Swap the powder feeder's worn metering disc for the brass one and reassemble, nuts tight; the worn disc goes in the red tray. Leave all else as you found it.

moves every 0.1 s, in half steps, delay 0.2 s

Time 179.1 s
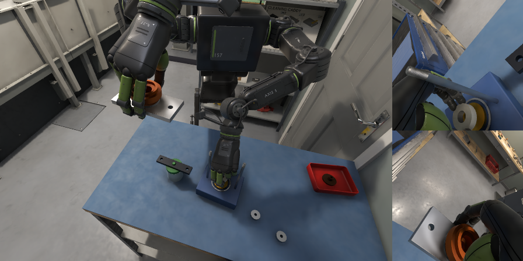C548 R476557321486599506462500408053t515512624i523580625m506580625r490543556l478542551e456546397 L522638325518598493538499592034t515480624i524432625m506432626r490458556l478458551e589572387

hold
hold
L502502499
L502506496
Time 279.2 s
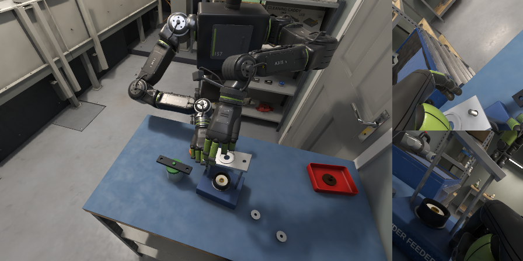C548 R511646339504583444490444418000t521544580i518549625m506543574r490540566l477539560e441625418 L515607329506600497539501592068t515495624i524412626m507412625r490460566l479461559e590563388

hold
Ri501491497
hold
Ri502490496
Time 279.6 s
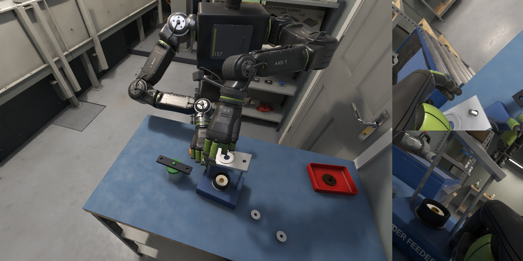C548 R511646339504582444490444418000t521544580i517550625m506543574r490540566l477539560e441625418 L515607329506600497539501592068t515495624i524412626m507412625r490460566l479461559e590563388

Ri502488495
Ri502487495 L502506496
L503524498
Ri502487494 L503538498500500497500
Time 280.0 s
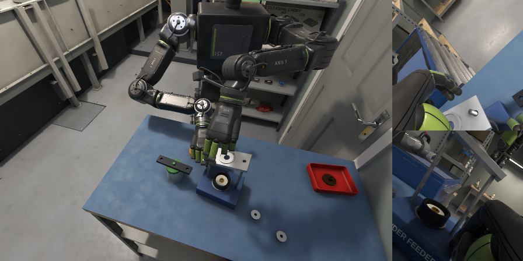C548 R511646339504583444490444418000t521544580i517549625m506543574r490540566l477539560e441625418 L515607329506600497539501592068t515495624i524412626m507412625r490460566l479461559e590563388

L503540498
L503532498
Ri503487494 L503520498500498500500
Ri502487495
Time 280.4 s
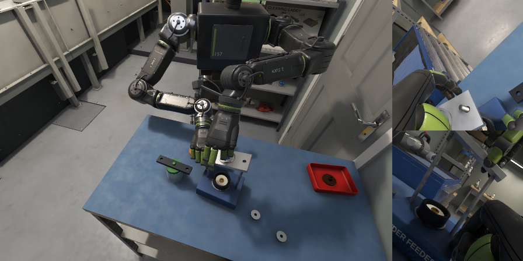C548 R511646338504583444490444418000t521544580i517549625m506543574r490540566l477539560e441625418 L515615329507600497539500592068t515495624i524412626m507412625r490460566l479461559e590566388

Ri503485494
hold
Ri503487494
hold
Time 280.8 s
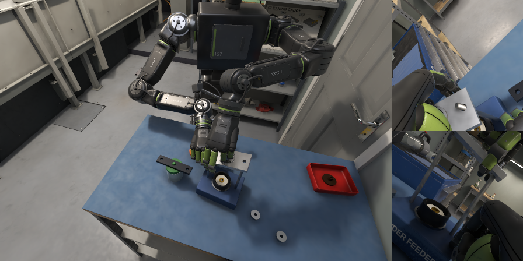C548 R511646338504583444490444418000t521544580i517548624m506543574r490540566l477539560e441625418 L515616329507600497538500592068t515495624i524412626m507412625r490460566l479461559e590568388

Ri502489495 L500500497
Ri502489495 L499500496
Ri502489495
hold
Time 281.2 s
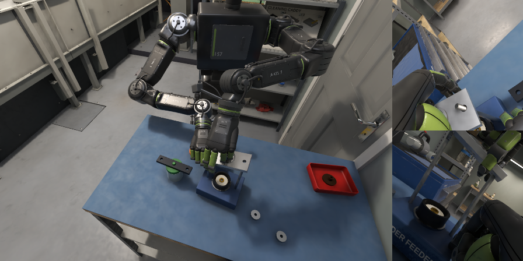C548 R510646338504583444490444418000t521544580i520546624m506543574r490540566l477539560e441625418 L515616329507600497538500592068t515495624i524412626m507412625r490460566l479461559e590568388

L504500499
Ri501490495 L504500499t500497500i500501500m500501500
Ri502491496 Lt500487500i500511500m500512500
Ri501491496 Lt500487500
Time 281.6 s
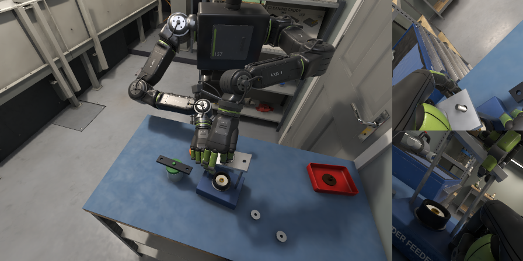C548 R511646338504583444490444417000t521543580i518545624m506543574r490540566l477539560e441625418 L515616329507600497538500592068t515495624i524412626m507412625r490460566l479461559e589568388

Lt500488500i500512500m500512500
Ri499490495 Lt501501500i500504500m500504500
Ri496494497 Lt502480497i499509499m499507498r500500498l500500499
Ri497491496 Lt504461488i498518496m499514495r500500497l500500497
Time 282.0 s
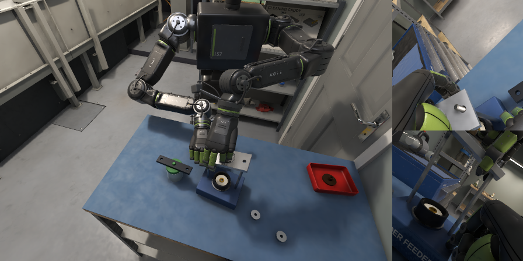C548 R510646338504583444489444418000t521543581i522545624m506543574r490540566l477539560e441624418 L515616329507600497538500592048t514486624i524422626m507425625r490460566l479461559e589568388

Ri499492496 Lt505449479i497525493m499520492l501500497
Ri501490496 Lt505453480i497525493r500500497
Lt505452479i497530491m500518494r500500497l501499498
Lm500517495l501500498
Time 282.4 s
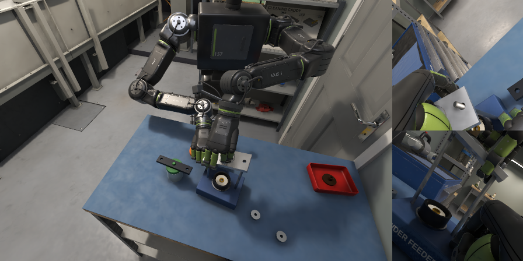C548 R512646338505583444490444417000t521544580i517549625m506543574r490540566l477539560e441625418 L515617329508600497538500592036t515479623i523424625m506432622r490460563l479461557e590568388

Ri502488495 Lr500500497l500500498
Lr500500497l500500498
hold
Ri502487495 Lt505452478i497527492r500499498l500499498
hold
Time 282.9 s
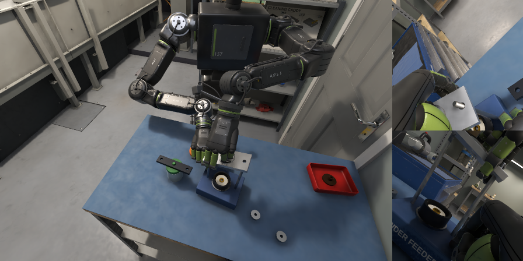C548 R512646338505583444490444418000t521544580i517549625m506543574r490540566l477539560e441625418 L516618329508600497538500593035t515479623i524426624m507433622r490460559l479460553e590568388

hold
Li498527493m499515495r499499499l500499499
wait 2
L497486495r500499499l500499499
L498482497t505454479i497526493
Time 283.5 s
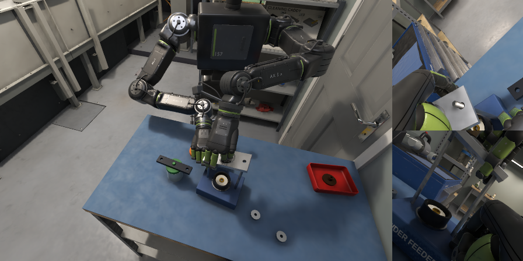C548 R512646338505583444490444417000t521544580i517548625m506543574r490540566l477539560e441625418 L516618329508600497538500593034t515478623i524426624m506433623r490459557l478459551e590568388

Ri502489496 L498478497
L498474497t504455480i498526493m499514495r500499500
Ri501490496 L498470497
Ri502489496 L499468498t506455481i498524494m499515494
L499464498t505456481
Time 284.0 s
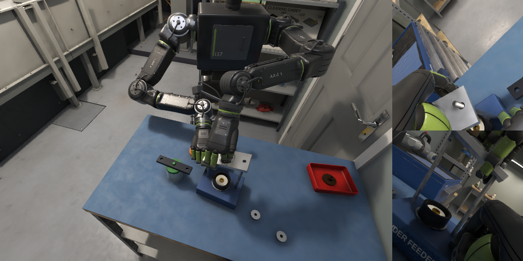C548 R511646338505583444490444417000t521544580i517547624m506543574r490540566l477539560e441625418 L516618329508600498538499592034t515479623i524426624m506433623r490458556l478458551e590568388

Ri501491496 L499460498t505457482i497523494m499514494
L499458498t505458483m500514495
R496540505
Ri501490496
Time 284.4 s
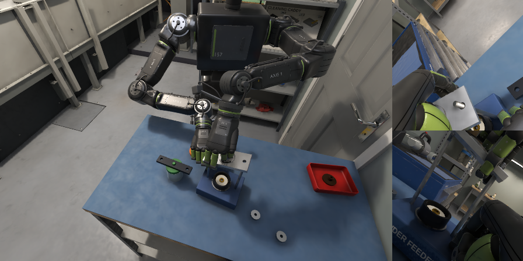C548 R511646338505583444490444417000t521544580i517547624m506543574r490540566l477539560e441625418 L516617329508600498538498592036t515479624i523425625m506433623r490457556l478458551e590568388

Ri502489496
R496540505 Lt504459484i498523495m499513495
Ri501491496
L497456500
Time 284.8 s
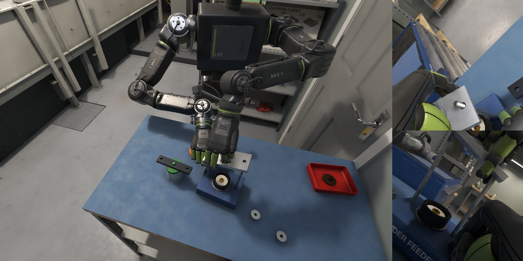C548 R511646338505583444490445417000t521544580i517547624m506543574r490540566l477539560e441625418 L516617329509600498538498592036t516480624i524425625m507433623r490457556l478458551e590568388

L497456500501500502500t503460485i497522494
L497456500506498498500t503461486i497522495m499512496
L497456500509496496500
Ri501490496 L497458500510496498500
L499460498507496500500
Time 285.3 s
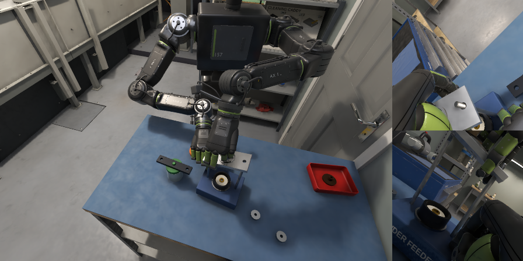C548 R511646338505583444490445417000t521544580i517547624m506543574r490540566l477539560e441625418 L516617329511599503537493593038t516481624i524424625m507432623r490457556l478458551e588567388

Ri501491496 L499462498503498500500t504461487i498521495m499512496
Lt504463487m499511496
Ri500492497 Lt503464488i498520495
R497538507i501492497 Lt503466489i498519496m499509497
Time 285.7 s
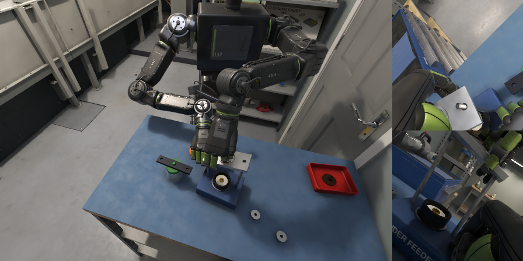C548 R511646338505583444490445417000t521544580i517546624m506543574r490540566l477539560e441625418 L516616329513599510536486592039t515482625i524424625m507432624r490457556l478458551e584567388

L500468500491500504500t503467490i498518496
Ri500493497 L500476500486502508500e523486501
L500484500483504510500t503466489i498519496
Ri500493497 L500490500483504510500t503463488i497521496m499511496
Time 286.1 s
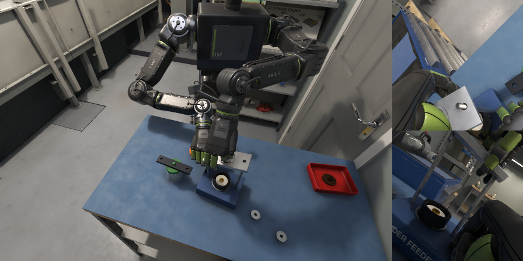C548 R511646338505583444490445417000t521544580i517547624m506543574r490540566l477539560e441625418 L516616329513599508536488593040t515482624i524423625m506431624r490457556l478458551e584567388

L500492500488502514500t504458484i497524494m499515494
Ri500493498 L502490499497500520500t505453479i497528492m499518492
R496538505 L502488499503500522500t506452478i497528492
L502486499507500524500i497528492
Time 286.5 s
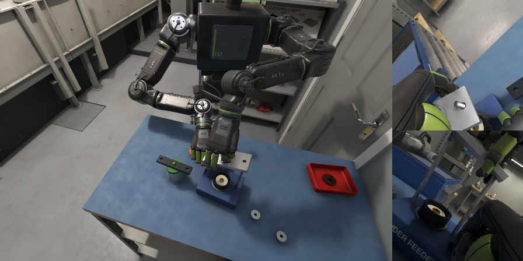C548 R511646338505583444490445417000t521544580i517547624m506543574r490540566l477539560e441625418 L516617329505600500538498592037t514479624i524424625m506432623r490457556l478458551e590568388

L500484497504500519500
L500480497501500512500
Ri501490496 L500476497
L500474497
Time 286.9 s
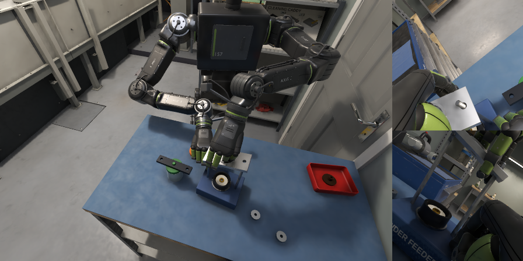C548 R512646338505583444490445417000t521544580i517549625m506543574r490540566l477539560e441625418 L515617329493600504538499592036t513479624i522423625m506433622r490458555l478458550e595571388

Ri501490496 L500470497
Ri501489496 L500466497
L500464497t507454479i499528492m500516494
Ri501490496
